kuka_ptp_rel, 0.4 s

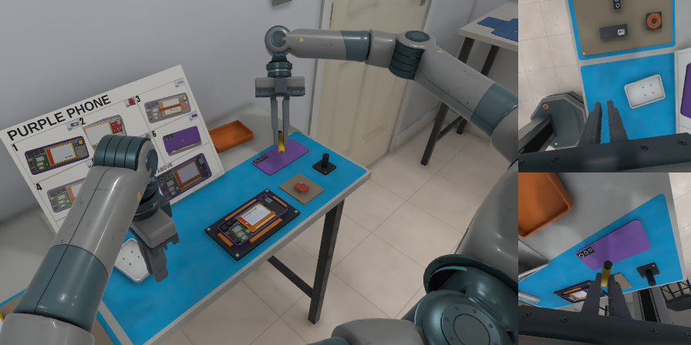R joints 95 25 -93 66 -51 95 -95, 641 -100 922, -43 38 -82, -67 -74 1, 14. L joints 100 65 -86 116 -80 100 -39, 513 372 939, 0 0 -100, 100 -2 0, 13. Torso joints 583. Base. Camera 83 537 1545, 53 -53 -66, -70 -71 0

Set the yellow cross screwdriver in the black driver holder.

R: PTP_REL {A1 11.15, A2 3.44, A3 -5.81, A4 19.24, A5 -11.69, A6 -5.48, A7 18.65}
R: GRIP(0.0)
L: PTP_REL {A1 -0.20, A2 -0.03, A3 -0.10, A4 -0.08, A5 -0.18, A6 -0.18, A7 -0.09}
SET_torso({t1 1.6})
